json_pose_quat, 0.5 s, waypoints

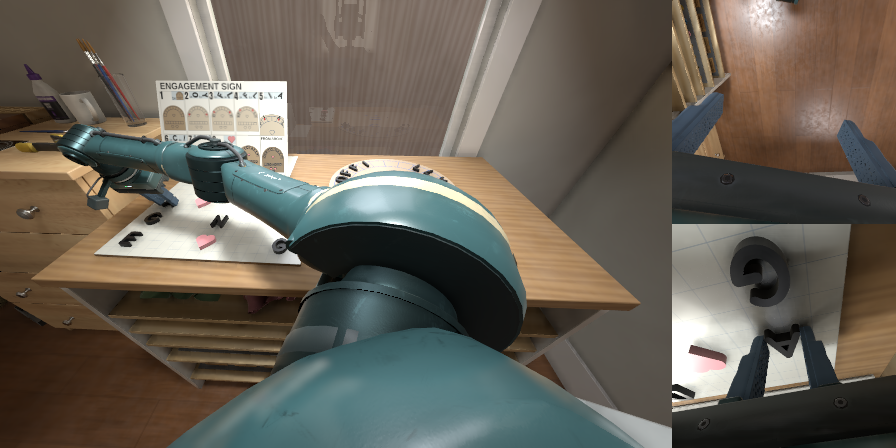R 661 -423 846, 10 -42 -90, 97 26 -1, 31. L 378 175 1136, 0 0 -100, 0 100 0, 110. Base. Head -72 40. Camera 56 -81 1196, 24 -73 -64, -95 -31 0
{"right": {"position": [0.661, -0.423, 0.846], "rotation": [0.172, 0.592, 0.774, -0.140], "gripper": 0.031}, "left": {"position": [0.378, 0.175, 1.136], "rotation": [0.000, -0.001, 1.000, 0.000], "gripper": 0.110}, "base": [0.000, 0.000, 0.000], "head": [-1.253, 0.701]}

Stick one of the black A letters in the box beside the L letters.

{"right": {"position": [0.619, -0.456, 0.880], "rotation": [0.173, 0.598, 0.770, -0.142], "gripper": 0.001}}
